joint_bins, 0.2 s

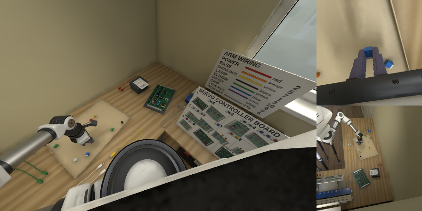R joints -98 105 118 116 87 59 46, 529 317 58, 0 0 -100, -86 -51 0, 14. Torso joints 687. Base. Head -15 55. Camera 240 -19 688, 56 -15 -82, -26 -97 0

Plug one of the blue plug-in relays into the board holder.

140 129 121 137 129 133 102 0 128 128 128 128 128 128
